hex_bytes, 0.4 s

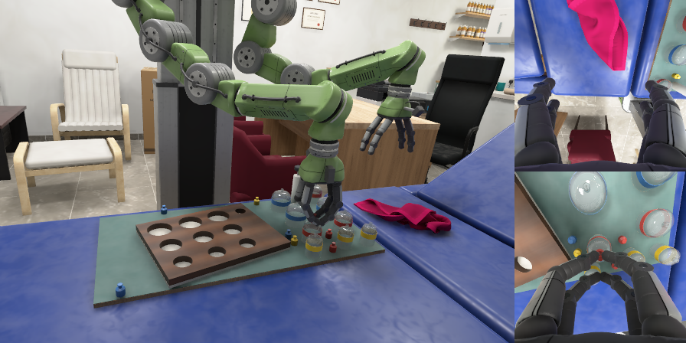R 161 347 683, 5 100 1, 98 -5 19, 2, tips 19 -8 146, 18 10 146, -18 5 145, -18 -5 145. L 405 248 966, 0 100 0, -92 0 -38, 126, tips 18 74 147, 18 -74 147, -18 -74 147, -18 74 147. Base. Camera 1134, 3 34 94, 100 -7 0

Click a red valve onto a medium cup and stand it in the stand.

7F07FC66F8307ED7FCFFF80080080080080080080080080080080080080F7FB809800800800000800800800800800800800800800800800800800800800
